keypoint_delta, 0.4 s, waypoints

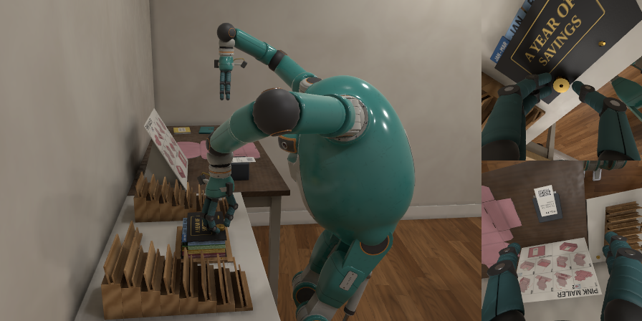R -57 208 1658, -1 100 0, -3 0 -100, 126, tips 0 -75 146, 12 74 147, -12 74 147. L -53 496 1057, 0 100 1, 69 0 72, 31, tips 0 25 145, 12 -24 147, -12 -23 146. Base. Camera 576, 0 28 96, 100 -1 0

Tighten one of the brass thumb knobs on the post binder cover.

R500500500 L499499501460500519536501482t500500500i500501500m500500500
